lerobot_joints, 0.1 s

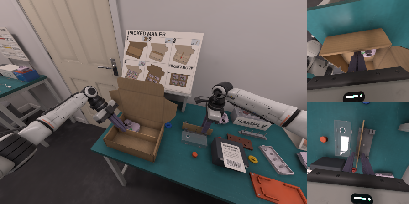R joints 72 42 -78 77 -103 86 -39, 541 -284 52, 0 0 -100, 95 -30 0, 26. L joints 58 31 -53 58 93 -91 -90, 532 168 54, -18 -56 -81, 95 -31 0, 2. Torso joints 383. Base. Head 0 39. Camera 155 0 563, 77 1 -64, 1 -100 0
{"right_j1.pos": 71.8, "right_j2.pos": 42.0, "right_j3.pos": -78.3, "right_j4.pos": 76.7, "right_j5.pos": -102.7, "right_j6.pos": 86.4, "right_j7.pos": -38.9, "right_grip.pos": 21, "left_j1.pos": 58.1, "left_j2.pos": 30.9, "left_j3.pos": -53.1, "left_j4.pos": 57.6, "left_j5.pos": 93.3, "left_j6.pos": -90.5, "left_j7.pos": -90.1, "left_grip.pos": 1, "t1.pos": 383.0, "forward.pos": 0.0, "left.pos": 0.0, "turn_left.pos": 0.0, "pan.pos": 0.4, "tilt.pos": 39.5}

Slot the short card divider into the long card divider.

{"right_j1.pos": 71.2, "right_j2.pos": 42.0, "right_j3.pos": -78.5, "right_j4.pos": 76.5, "right_j5.pos": -103.1, "right_j6.pos": 85.6, "right_j7.pos": -38.9, "right_grip.pos": 21, "left_j1.pos": 58.0, "left_j2.pos": 30.9, "left_j3.pos": -53.1, "left_j4.pos": 57.4, "left_j5.pos": 93.3, "left_j6.pos": -90.5, "left_j7.pos": -90.2, "left_grip.pos": 0, "t1.pos": 383.0, "forward.pos": 0.0, "left.pos": 0.1, "turn_left.pos": 0.0, "pan.pos": 0.5, "tilt.pos": 39.5}
